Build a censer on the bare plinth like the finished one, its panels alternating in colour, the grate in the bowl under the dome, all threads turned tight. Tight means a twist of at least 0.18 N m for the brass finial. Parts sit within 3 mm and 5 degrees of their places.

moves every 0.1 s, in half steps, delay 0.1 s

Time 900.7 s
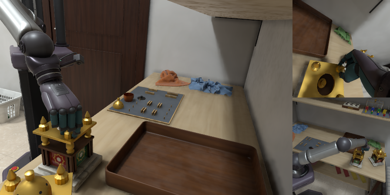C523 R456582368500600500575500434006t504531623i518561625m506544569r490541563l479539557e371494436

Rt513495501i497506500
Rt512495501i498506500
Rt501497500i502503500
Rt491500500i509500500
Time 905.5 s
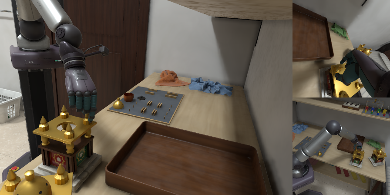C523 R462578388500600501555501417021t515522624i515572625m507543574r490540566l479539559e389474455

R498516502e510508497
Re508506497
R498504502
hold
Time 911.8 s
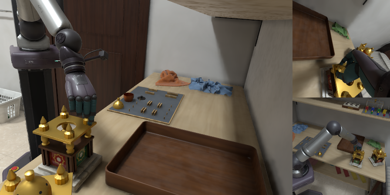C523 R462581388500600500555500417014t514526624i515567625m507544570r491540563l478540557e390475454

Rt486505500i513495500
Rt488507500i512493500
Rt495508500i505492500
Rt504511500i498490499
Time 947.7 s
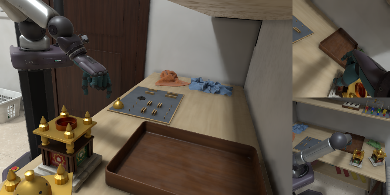C523 R464574424501600499598499479040t515509624i515586626m506543574r490540566l479539559e364476447

R541532631500492502500t500510500i500489500
R541532633500492502500t500509500i500488500
R541532633500490500500t500508500i500488500
R541532631500490500500t500507500i500494500
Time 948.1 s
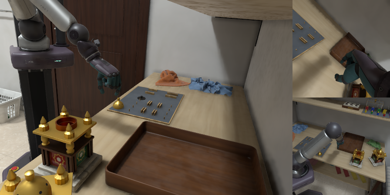C523 R470579443501600499599499483024t515520625i515574626m506543574r490540566l479539559e376469455

R539532632500490500500t500503500i500496500
R541532631500490500500t500500499i500497499
R541532631500492500500t500504499i500493498m500500499r500500499l500501499
R541532631500490500500t500502500i500499500m500500501r500500499l500501500
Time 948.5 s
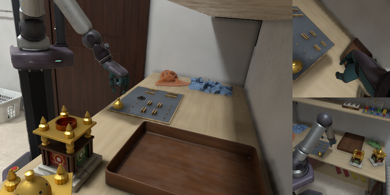C523 R477585465500600499599500488015t515526624i515567626m506543574r490540566l479539559e395463472

R541530631500490500500m500500501r500500499l500500501
R539530632500490500500m500500501r500500501
R539532632500492500500
R541532631500492500500
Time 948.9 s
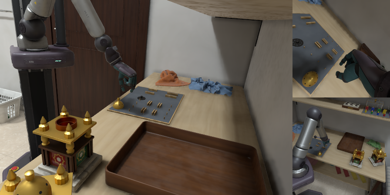C523 R485591489500600500600500494012t515527624i515566626m506543575r490540566l479539560e414464496

R541532631500490500500
R541532631500490500500
R539532632500490498500
R539534632500490498500
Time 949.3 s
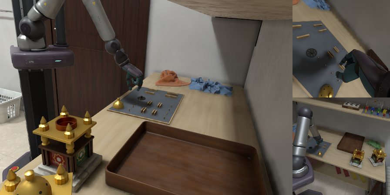C523 R491596508500600500600500499012t515527624i515566626m506543575r490540567l479539560e420468510

R539534630500492500500
R535536616500492500500
R528540595500494500500
R517544562
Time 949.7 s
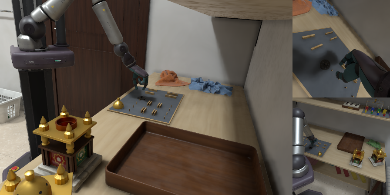C523 R498602529500600500600500504012t515527624i515566626m506543575r490540567l479539560e426474527

R509546533
R502534512
hold
hold
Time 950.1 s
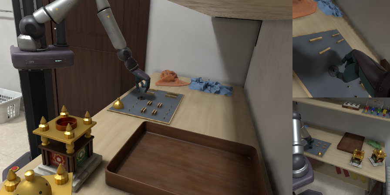C523 R501610537500600500600500505012t515527624i515566626m506543575r490540567l479539560e430481535

hold
hold
hold
hold
R496498499
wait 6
R498512500
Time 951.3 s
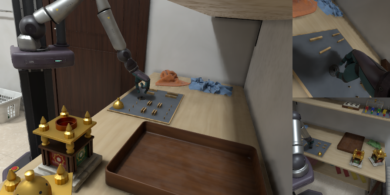C523 R500610537500600500600500505012t515527624i515566626m506543575r490540567l479539560e430481535

R496524501500498500500
R496534501
R498534500
R498524500
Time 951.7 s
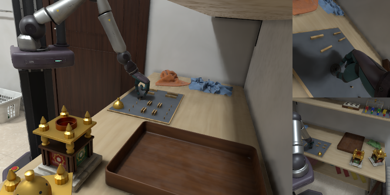C523 R500614537500600500600500506012t515527624i515566626m506543575r490540567l479539560e431484535

R498512500
hold
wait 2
Rt500505500i500494500
hold
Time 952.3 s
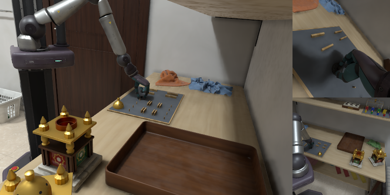C523 R500617537500600500600500506012t515527624i515566626m506543575r490540567l479539560e433486536

Rt500505500i500493500
Rt500505500i501493500
Rt500504500i501494500
Rt500504500i501494500
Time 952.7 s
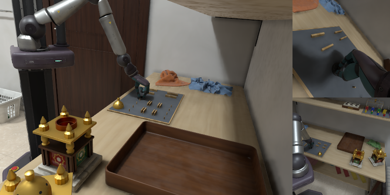C523 R500617537500600500600500506002t515534625i516558626m506543575r490540567l479539560e433486536

Rt500503499i501495498m500500499r500500499l500500499
Rt500507497i501491496m500500497r500500497l500500498
Rt501509497i502490496l501500497
Rt501510497i502490497m500500497r500500497
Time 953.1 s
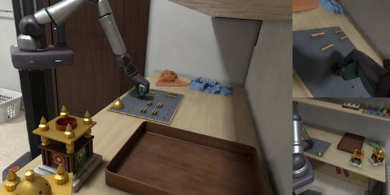C523 R500617537500600500600500506001t515534625i516557626m506543574r490540565l479539559e433486536

Rm500500497r500500497l501501497
Ri501490497m500500497r500500497
R498490500m500500497r500500497l500500498
R498474500m500500497r500500497l500500498
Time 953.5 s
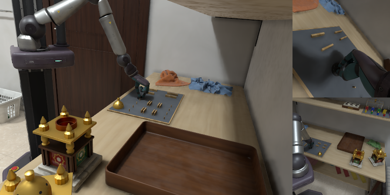C523 R500617537500600500600500506001t515534624i517556626m506543570r490540562l479540556e433486536

R498462500
R498456498m500500497r500501497l500501498
R498462498
R498476498m500500497l500501498
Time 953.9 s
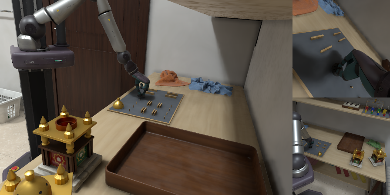C523 R500612537500600500600500506001t515534624i516556626m506544567r490540559l479540553e431483535

R498488500
Rm500501498r499501499l500501499
hold
hold
R497478494r500502499
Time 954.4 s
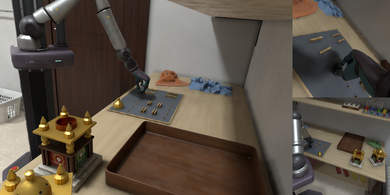C523 R500609537500600500600500506001t515534624i516556626m506544563r490541557l478541551e429481534

R494460485500504500500
R483450452500510498500
R470452417500516500500
R459458387500522500500
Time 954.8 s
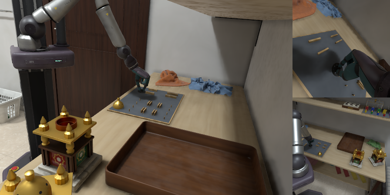C523 R500605535500600500600500504001t515534624i516556626m506545563r490543556l478541551e427477532

R455460373500524500500
R453462367500526500500
R453462367500526500500
R452462365500526500500
